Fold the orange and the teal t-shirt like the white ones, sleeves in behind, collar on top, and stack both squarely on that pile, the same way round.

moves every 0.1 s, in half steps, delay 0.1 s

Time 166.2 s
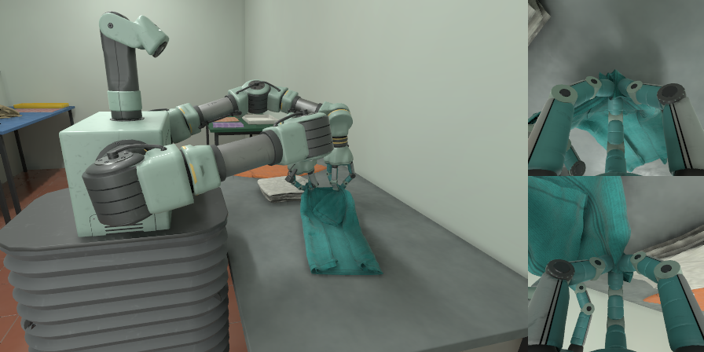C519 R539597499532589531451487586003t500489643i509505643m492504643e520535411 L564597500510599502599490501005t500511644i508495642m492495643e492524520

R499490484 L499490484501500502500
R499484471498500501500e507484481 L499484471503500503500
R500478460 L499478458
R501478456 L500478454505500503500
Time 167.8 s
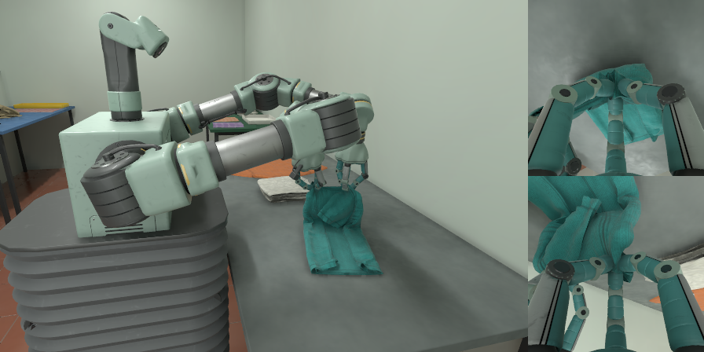C519 R539587474530591529451489587003t500489643i509505643m492504643e526524389 L565587474501600510600499501005t500511644i508495642m492495643e499518498

R496482449 L496482447504498505500
R497482446 L496482449503500503500
R496482447498500501500 L497482446503500503500
R496482449497500499500 L496482449503500503500
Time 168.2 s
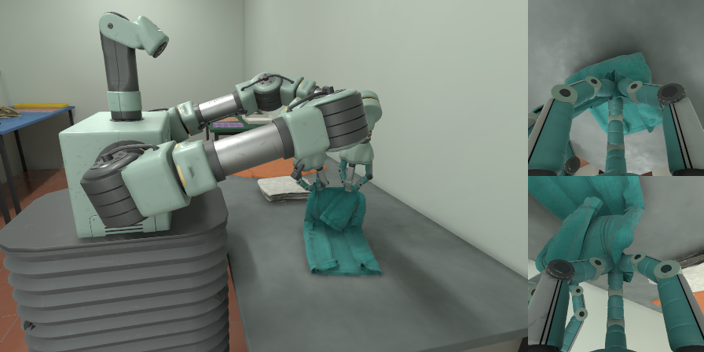C519 R539584465531591527451490587003t500489643i509505643m492504643e527521381 L564584465499599512600501502005t500511644i508495642m492495643e501517489

R497486463 L496486461503500503500
hold
hold
hold
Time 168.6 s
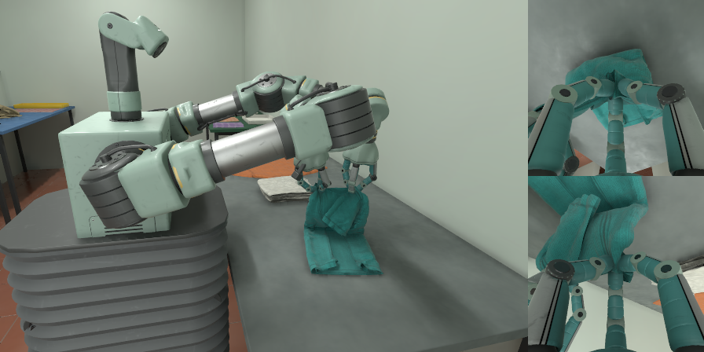C519 R539582459531591527451491587003t500489643i509505643m492504643e527520375 L564582459497599513600503502005t500511644i508495642m492495643e502517482

hold
hold
hold
hold
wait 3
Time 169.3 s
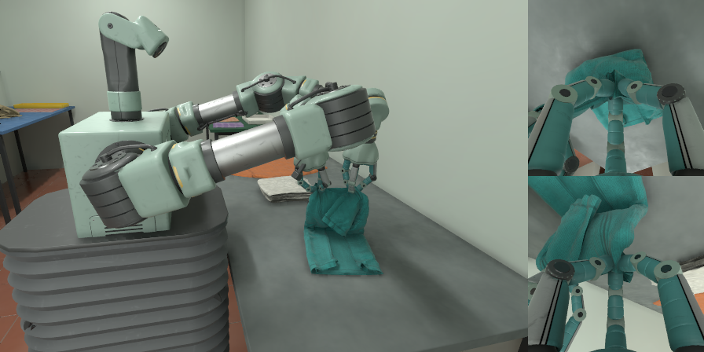C519 R539582460531591526451492587003t500489643i509505643m492504643e527520375 L564582459497599513600503502005t500511644i508495642m492495643e502517482

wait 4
R496492495 L497498497
R497486490 L498498492497500499500
R497482484499500498500 L496500489
R498484482 L495502485496500499500
R498490480497500497500 L495502483496500499500
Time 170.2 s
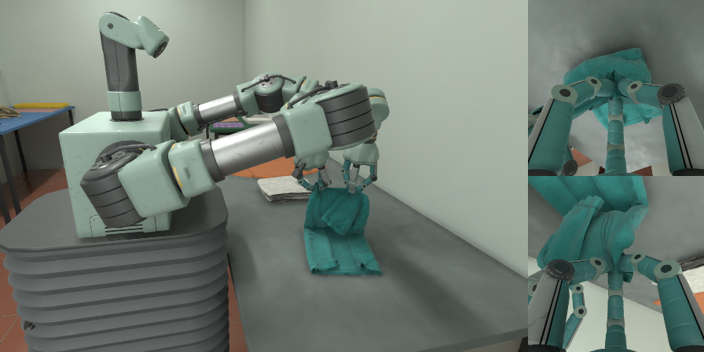C519 R539581458531591526451492587003t500489643i509505643m492504643e526519374 L564582458497599512600503501005t500511644i508495642m492495643e502517481

R497494478 L496504480
R496498476497500497500 L497506478496500499500
R496500474 L496508474
R497506470497500497500e500496479 L497512472495500497500
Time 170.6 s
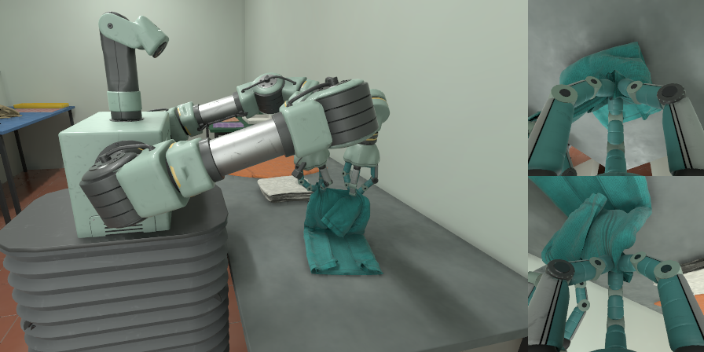C519 R539580455533591525451494587003t500489643i509505643m492504643e526517371 L564583455497599510600503501005t500511644i508495642m492495643e502518480

R496512468497500497500 L496516468
R497520465496502495500 L495522466495500497500
R497526463497502497500 L494526462
R495532459497502497500 L495530459496500499500
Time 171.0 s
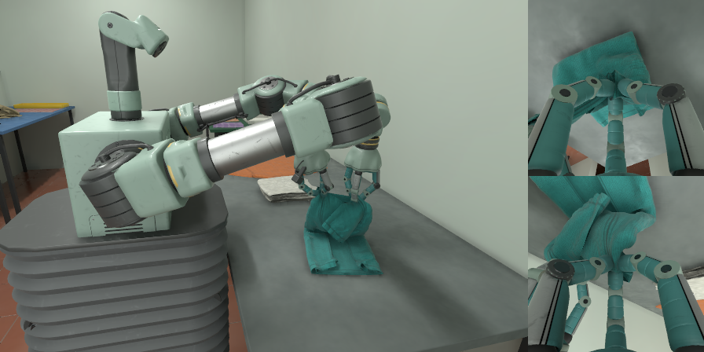C519 R539582450534591524451496587003t500489643i509505643m492504643e526517367 L564586450498600508600502501005t500511644i508495642m492495643e503520479

R496536455497500497500 L496534455
R495540451497500497500 L495536453496500499500
R495542453497500497500 L495536453
R495530466 L496524468
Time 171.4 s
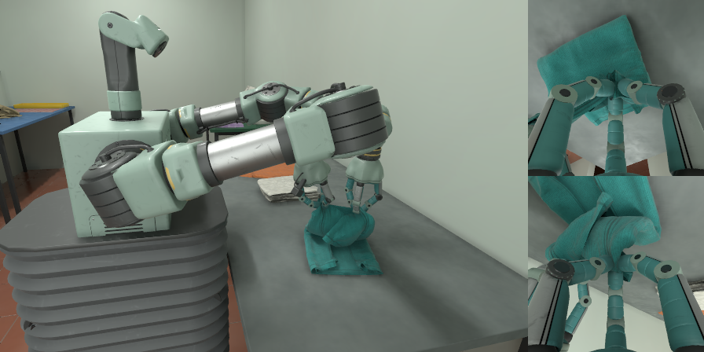C519 R539588442536591522452498587003t500489643i509505643m492504643e527520362 L564592443498600506600502501005t500511644i508495642m492495643e504524475

R497516484 L496512482
L497500497499500498500
hold
hold
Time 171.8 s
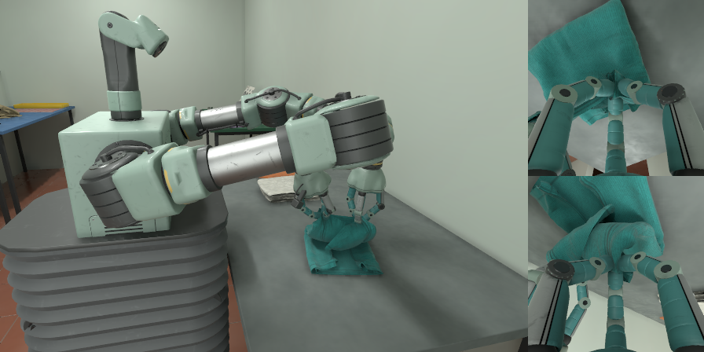C519 R539592438537590521452499588003t500489643i509505643m492504643e527522359 L564595438498600505600501501005t500511644i508495642m492495643e505526472

hold
L496498501
R497498499 L496500499
R496508493 L496508495
R496520487497500499500 L496516487498500501500
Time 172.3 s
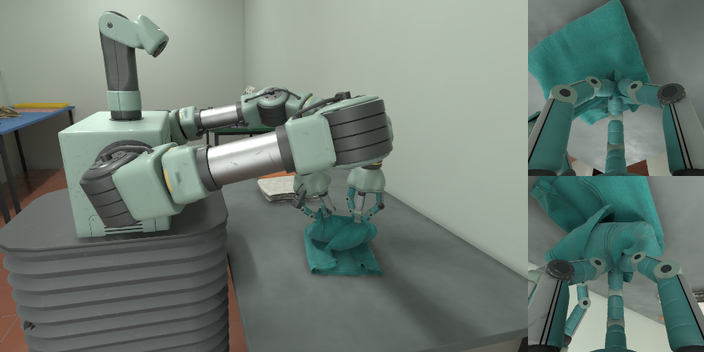C519 R539592438537590521452499588003t500489643i509505643m492504643e527522359 L564595438499600505600501501005t500511644i508495642m492495643e505526473

R496530480 L498524482
R495534478497500497500 L497526478497500499500
R495532477 L499526477
R495530477499500496500 L497524478497500499500
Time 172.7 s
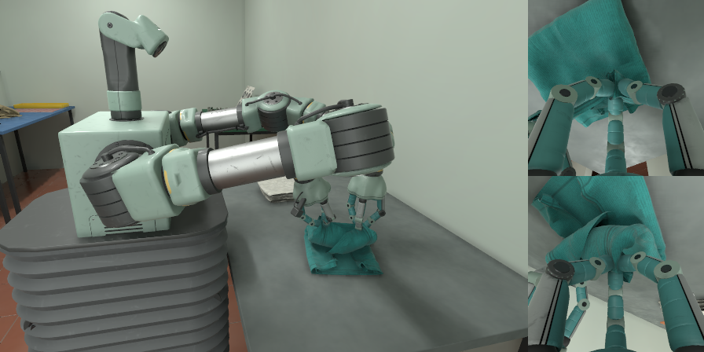C519 R538597435538590520452501588003t500489643i509505643m492504643e528524357 L564600435499600504600501501005t500511644i508495642m492495643e506529471

R495526477e501514483 L497524478497500499500
R495526478 L498522480
R495526478497500499500 L497520478497500499500
R497524478 L497520478497500499500
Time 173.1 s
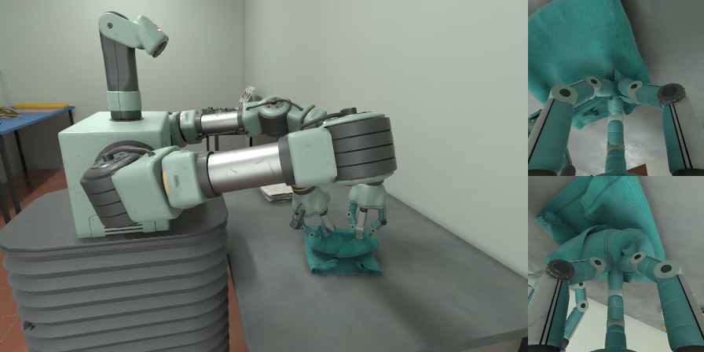C519 R538602431539590520452502588003t500489643i509505643m492504643e528527355 L564604431499600503600501501005t500511644i508495642m492495643e506532468

R496524476497500497500 L495520477
R496522476 L495520478497500499500
R495520477497500497500 L495518477497500499500
R496520476 L496518476496500499500
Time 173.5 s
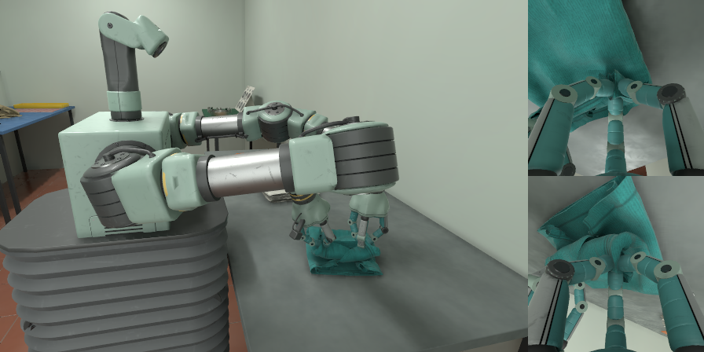C519 R538607427540590519452503587003t500489643i509505643m492504643e528529352 L564608427499600502600500501005t500511644i508495642m492495643e506536465

R496520476 L496516476
R496518476497502499500 L495516478
R497510484 L495510485497500499500
hold
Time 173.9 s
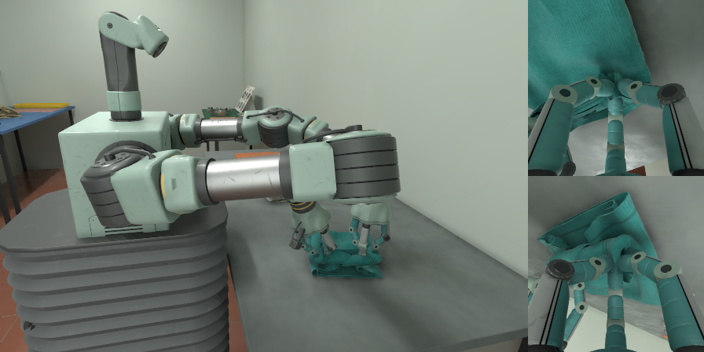C519 R538610423541590517452505588003t500489643i509505643m492504643e528532349 L564611423500600500600500501005t500511644i508495642m492495643e506539462

R497498499
hold
L496498501
hold
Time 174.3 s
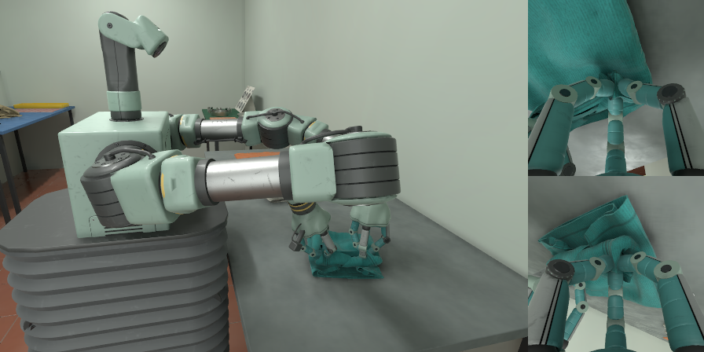C519 R538611422541590517452505588003t500489643i509505643m492504643e528532349 L564611422500600500600500501005t500511644i508495642m492495643e506539462

hold
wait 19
R499498509 L497498509
R499498517 L497496516
R499498523 L498496521
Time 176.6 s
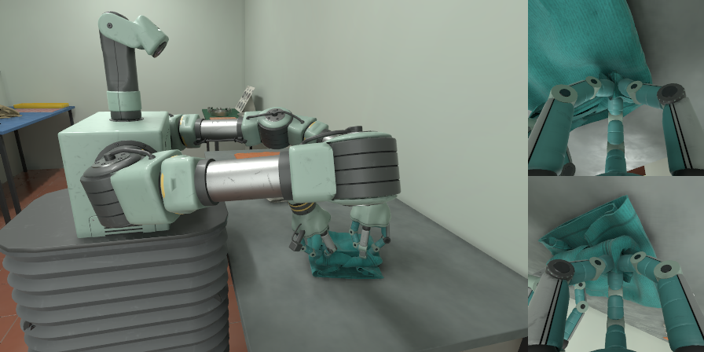C519 R538611422541590517452505588003t500489643i509505643m492504643e528532349 L564611422500600500600500501005t500511644i508495642m492495643e506539462

R498496526 L499496523
R498496526 L499496523
R500496525e504494524 L497496524
R500496525e504494524 L497496524
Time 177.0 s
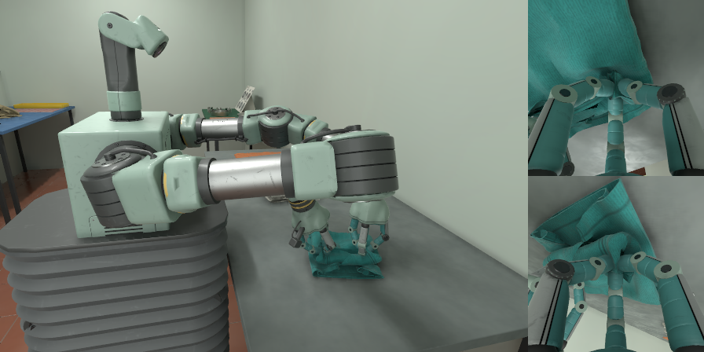C519 R538611426541590517453505588003t500489643i509505643m492504643e529532353 L565611425500600500600500501005t500511644i508495642m492495643e507539465

R500496527e504498526 L497496524
R498496526 L497496524
R498496526 L498496521
L497498516
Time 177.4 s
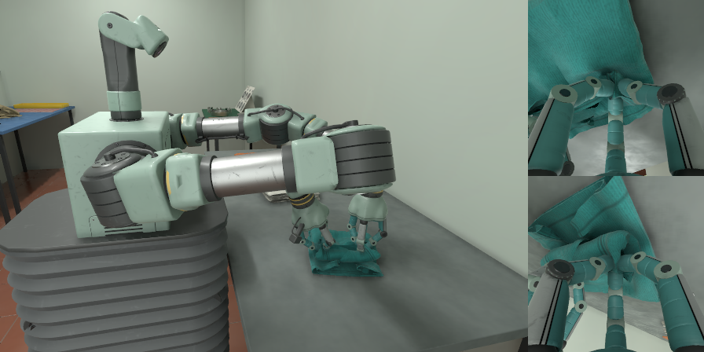C519 R539610430541590517452506588003t500489643i509505643m492504643e529532357 L565611429500600500600500501005t500511644i508495642m492495643e507538468

hold
R497498503
hold
hold
hold
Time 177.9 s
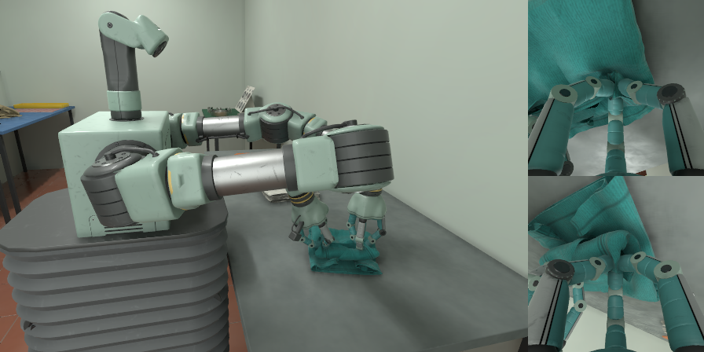C519 R539610432541590517453505588003t500489643i509505643m492504643e530532359 L565611431500600500600500501005t500511644i508495642m492495643e507537470

hold
R497498503
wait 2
R499496503
hold
R498496501 L497498497
R497496499 L496498493
R498496494499498503500t500517490i477487483m522488483 L495496491
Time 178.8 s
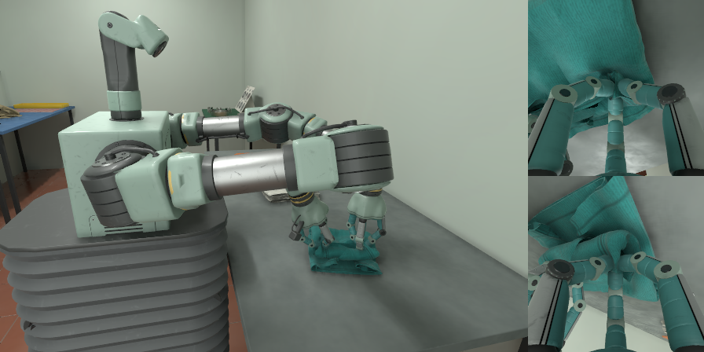C519 R539610432541590517453505588003t500489643i509505643m492504643e530532359 L565611431500600500600500501005t500511644i508495642m492495643e507537470

R498496494t500515491i479489485m520489485 L495496491t500483490i480512485m520512485
R498494494t500511494i484491490m515492490 L496494493t500487493i484509490m516510490
R498492494501500502500t500509496i486493492m513493492 L496494495t500488494i486508491m514509491
R496492495t500506497i490495495m509496495 L497494497t500492496i490506494m510506494
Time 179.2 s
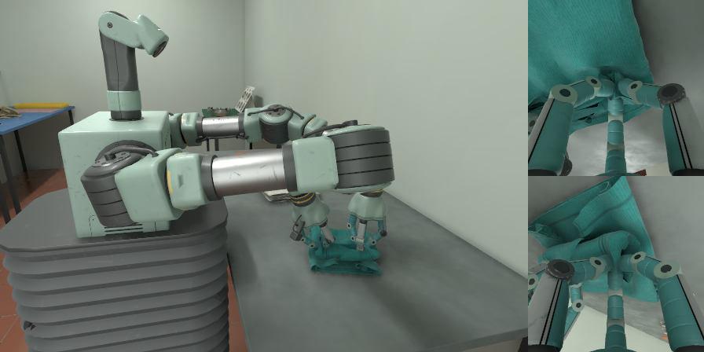C519 R539610431540590517452505587003t500489643i509505643m492504643e530532358 L565611429500600500600500501005t500511644i508495643m492495643e507537468

R496492495499500503500t500498501i500501500m499501500 L497494499t500501500i500501500m500501500
R497492497499500503500t500491503i508505503m491506503 L496494499t500508502i508495503m492496503
R497490497499500503500m491506503 L496492501t500508502i509495503m491495503
R497490497499500503500t500489502i512507503m488508503 L497490503t500511502i513493503m488493503
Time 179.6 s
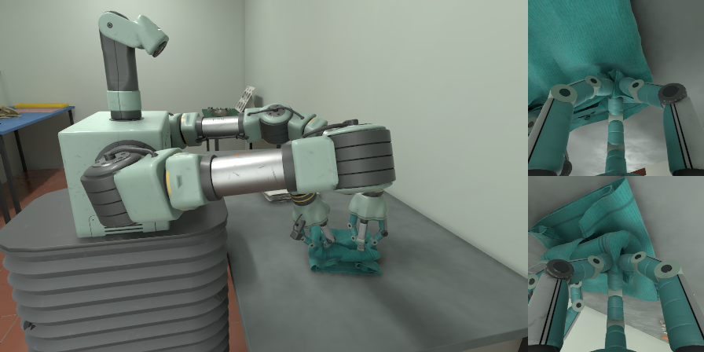C519 R539609430539591516452505587009t500486645i510506644m490505644e529531357 L565610428500600500600500501010t500514645i510494644m490494644e507537467

R495488497499500503500t500496500i505503501m495504501 L497488505t500505501i506497502m493496502
R495486497499500504500t500495500i506504500m494504500 L498486507t500506500i506497501m494497501
R493482498t500498500i502501500m498501500 L499482509t500503500i502499500
R492478496499500504500t500495500i505503500m495502500 L500478513t500505500i504498500m496498500
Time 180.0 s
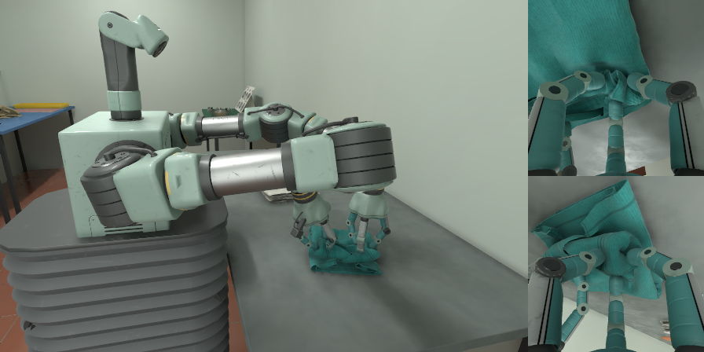C519 R538608429537591516452504587030t500477647i520511647m480512647e529530356 L565609429500600500600500501031t500523647i520488647m480488647e507536468

R491476497t500497500i503501500m497501500 L501476516t500502500i502498500m498499500
R491474497499500504500t500495500i505503500m495503500 L500472521t500504500i504497500m496498500
R489472497t500498500i502501500m498502500 L501470523t500502500i502498500m498499500
R489468497499500504500t500495500i504503500m496503500 L504468524t500505500i505498500m496497500
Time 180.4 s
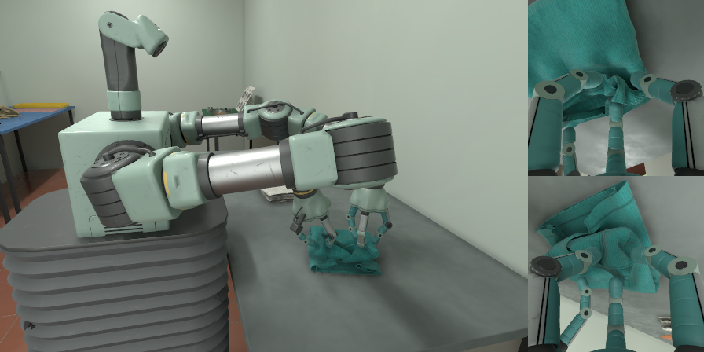C519 R537604429535592516452503587039t500472647i524514647m476513646e528528354 L566606431500600500600500501039t500528647i524486647m476486647e507535469

R489466497t500497500i502502500 L504466526t500502500i502499500m498499500
R489466497497498505500t500495500i505503500m495503500 L505464530t500505500i505498500m495497500
R489466497e492476496 L506464532
R489474499e493480498 L504472524i503498500
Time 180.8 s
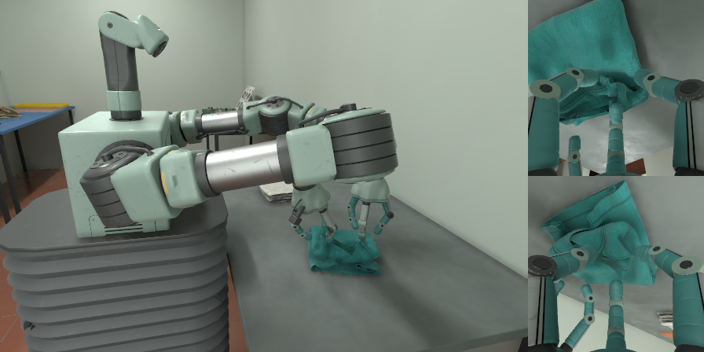C519 R536599428533593516451503587048t500468647i527516647m472516647e527525353 L567600435500600500600500501048t500532647i527484647m473484647e506532471

hold
hold
hold
hold
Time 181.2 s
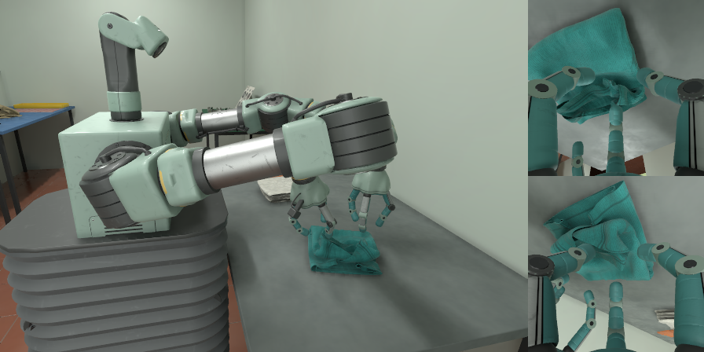C519 R535597428532594515451503587054t500465647i530518647m469518647e526522352 L568597438500600500600500501054t500535647i530482647m470482647e506530472

R496498489499502503500 L481498506494492502500t500503500i502499500m498499500
R495498477500502506500 L466498511489484504500t500504500i503498500m497498500
R494498462499502509500 L454500515483478505500t500505500i504498500m496498500
R494498454499502509500 L452500513481476506500t500503500
R492500444499502509500 L455502510479476507500t500504500i504498500m496498500
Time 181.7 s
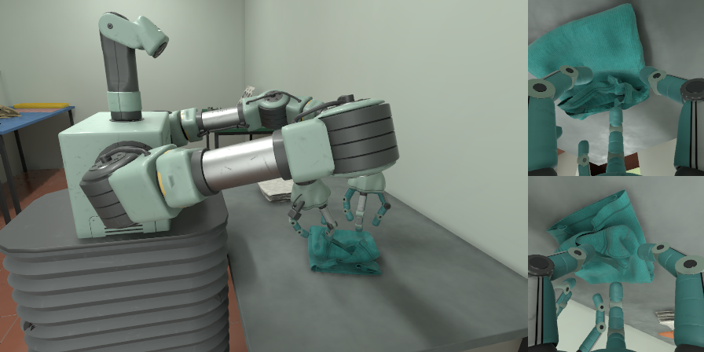C519 R534597425529594515451501587054t500465647i530518647m469518647e526523349 L564597439499600495600502508061t500538647i533481647m467481647e505528479

R491500433499504509500t500499500 L459502511479476507500
R488502424499504509500 L465504509479476507500t500505500i505497500m496497500
R488500416499502509500 L466504507481476506500t500503500i503498500m497498500
R487502406497502509500e462508409 L471506507481476506500t500505500i505497500m495497500
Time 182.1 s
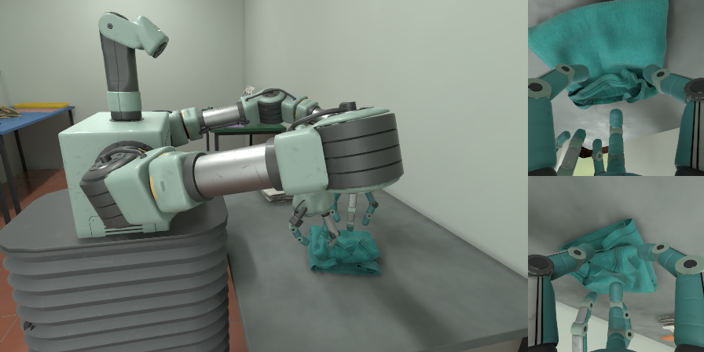C519 R533597414525596514453499588054t500465647i530518647m469518647e523524338 L558598440497598483598507521069t500542647i537479647m463479647e504528492

R487502399497502509500e454508403 L475508506481476506500i503498500m497498500
R485502395497502509500e448512403 L481508506481476506500t500505500i505497500m495497500
R486502397499502509500e442516403 L486510502481478506500
R487502399499502509500 L490516501487484504500
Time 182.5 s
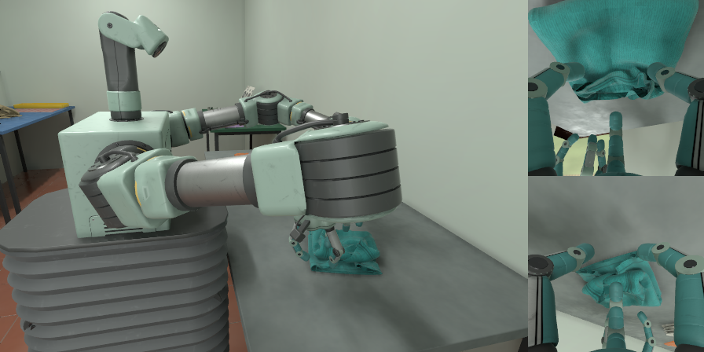C519 R531598398520597513454498589054t500464647i530518647m469518647e515525322 L554600440496596472593513533079t500547647i541476647m459476647e502531501

R488500405499504509500 L494524500
R487500414497504511500 L495534497e502522499
R488500424 L497540497e506524492
R489500434497502509500 L496538495
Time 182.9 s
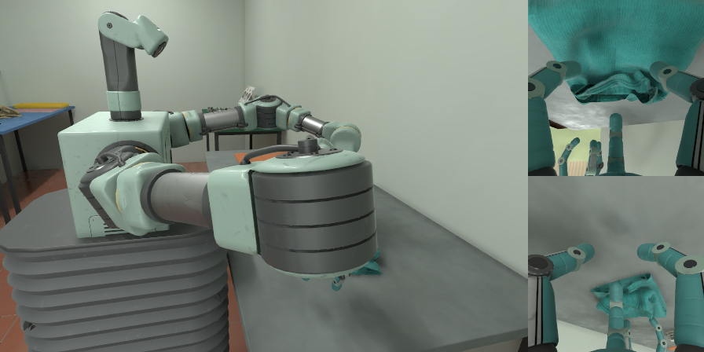C519 R529598381515598512455496589054t500464647i530518647m469518647e505529307 L553603440497594466590517539084t500549647i543475647m457475647e502535505

R492500444499502509500 L498530492
R493498452497502509500 L496518489
R494500460499502509500 L497508484
R496498474498502507500 L495500478
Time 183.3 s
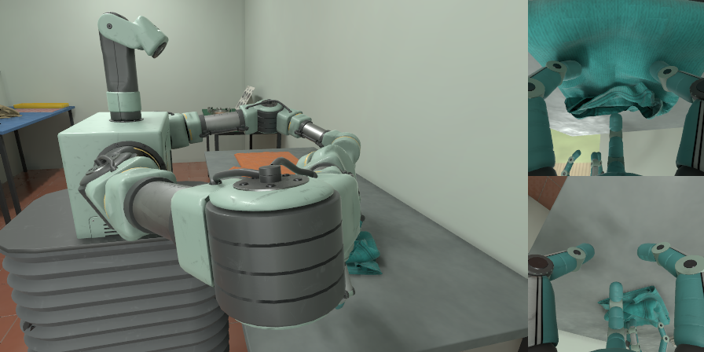C519 R528599371509599511457494590054t500464647i530518647m469518647e497532299 L553609439496594466591517539084t500549647i543475647m457475647e502538504

L495498472
L493498464
L493498458
L494498454
